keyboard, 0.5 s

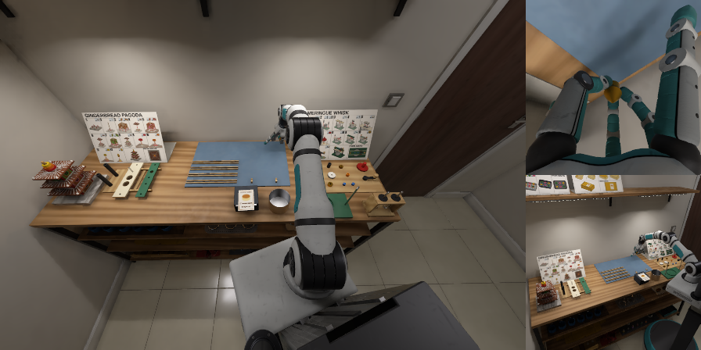R 118 743 880, -1 96 29, 1 -29 96, 15, tips 0 -16 146, 100 -33 140, 9 12 146, -9 13 146, -93 -30 144. Base. Camera 1686, 0 79 62, 100 0 0

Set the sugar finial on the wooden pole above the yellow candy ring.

> a87 r66 s73 k4 e14 j6 x15 little 2 1 1
